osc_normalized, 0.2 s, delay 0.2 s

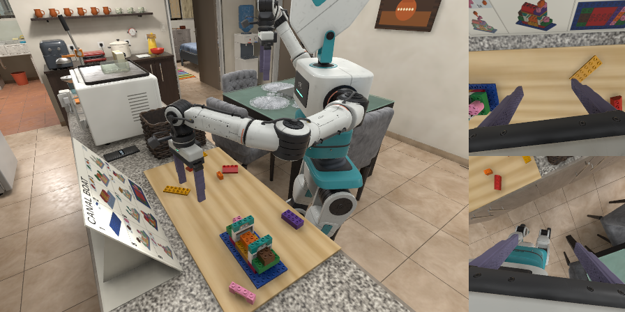R 275 -131 333, 0 0 -100, 0 -100 0, 128. L 558 339 91, -1 0 -100, 61 -80 -1, 110. Base. Camera 416 982 601, 0 -85 -52, -100 2 -3

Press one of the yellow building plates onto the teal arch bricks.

[0.000, 0.000, 0.000, 0.000, 0.000, 0.000, -1.00, 0.173, -0.192, -0.081, -0.003, -0.001, 0.367, -0.71, 0.000, 0.000, 0.000]
